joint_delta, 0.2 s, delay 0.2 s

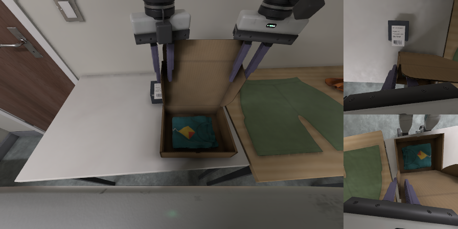R joints 129 40 -116 94 -62 89 61, 467 -221 247, 0 0 -100, 25 97 0, 26. L joints 129 9 -117 80 -49 81 73, 467 26 248, 0 0 -100, 25 -97 0, 26. Torso joints 330. Base. Head 0 54. Camera 143 0 488, 58 0 -81, 0 -100 0

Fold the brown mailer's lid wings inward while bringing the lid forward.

R496508511510494504445499 L497507512513490503452499 E499499
